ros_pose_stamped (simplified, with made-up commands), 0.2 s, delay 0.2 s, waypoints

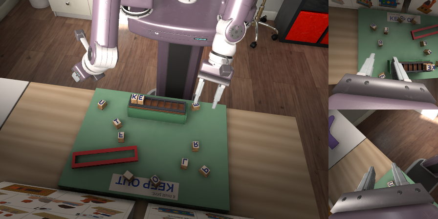R 370 -312 183, -37 -53 -76, -82 57 0, 48. L 423 100 185, 46 -13 -88, -18 -98 5, 48. Base. Camera 899 -2 765, -59 -3 -81, -13 99 5
right_pose: {position: {x: 0.3699, y: -0.3119, z: 0.1832}, orientation: {x: 0.434, y: -0.831, z: 0.160, w: 0.308}}
right_gripper: {position: 0.0476}
left_pose: {position: {x: 0.4234, y: 0.1003, z: 0.1854}, orientation: {x: 0.967, y: -0.079, z: 0.240, w: 0.047}}
left_gripper: {position: 0.0476}
base: {forward: 0.0000, left: 0.0000, turn_left: 0.000}

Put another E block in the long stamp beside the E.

right_pose: {position: {x: 0.3637, y: -0.3268, z: 0.1832}, orientation: {x: 0.416, y: -0.839, z: 0.154, w: 0.315}}
left_pose: {position: {x: 0.3837, y: 0.0953, z: 0.1654}, orientation: {x: 0.972, y: 0.046, z: 0.232, w: 0.000}}
